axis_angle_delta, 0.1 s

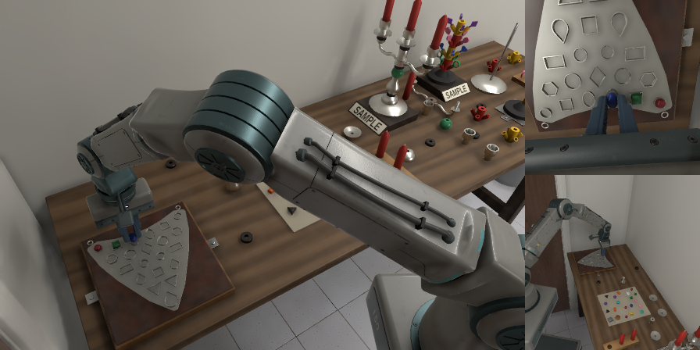R 620 -285 53, 1 1 -100, 88 47 1, 13. Base. Camera 381 229 746, -4 -70 -71, -100 3 2

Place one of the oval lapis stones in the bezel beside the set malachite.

position: 0.0 0.0 -0.6; rotation: -0.03 -0.14 -0.99 0.2; gripper: 0.0
base: 0.0 0.0 0.0
